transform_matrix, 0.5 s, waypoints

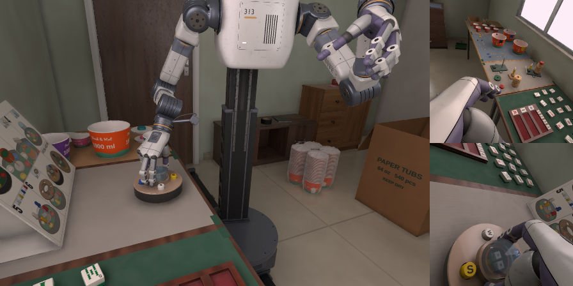R 373 -363 816, 0 0 -100, 87 -49 0, 67, tips 15 9 124, 24 92 128, 6 90 126, -10 43 56, -22 42 51. L 624 17 1184, 11 -73 -67, -98 -19 5, 96, tips 15 12 123, 21 -106 124, 4 -106 125, -13 -107 122, -28 -104 102. Base. Camera 1078 -285 1200, -92 13 -36, 13 99 3
right matrix: 0.489 0.873 0.001 0.373 0.873 -0.489 0.000 -0.363 0.001 0.001 -1.000 0.816; gripper: 0.067; thumb: 0.015 0.009 0.124; index: 0.024 0.092 0.128; middle: 0.006 0.090 0.126; ring: -0.010 0.043 0.056; little: -0.022 0.042 0.051
left matrix: 0.170 -0.980 0.107 0.624 -0.655 -0.193 -0.731 0.017 0.737 0.054 -0.674 1.184; gripper: 0.096; thumb: 0.015 0.012 0.123; index: 0.021 -0.106 0.124; middle: 0.004 -0.106 0.125; ring: -0.013 -0.107 0.122; little: -0.028 -0.104 0.102
base: 0.000 0.000 0.000

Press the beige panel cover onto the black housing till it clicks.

right matrix: 0.494 0.870 -0.006 0.373 0.870 -0.494 0.001 -0.363 -0.002 -0.005 -1.000 0.836; gripper: 0.089; thumb: 0.015 -0.005 0.124; index: 0.024 0.103 0.125; middle: 0.006 0.098 0.126; ring: -0.010 0.041 0.063; little: -0.021 0.040 0.056
left matrix: 0.171 -0.980 0.107 0.625 -0.655 -0.194 -0.731 0.017 0.737 0.055 -0.674 1.184
base: -0.001 0.000 0.000
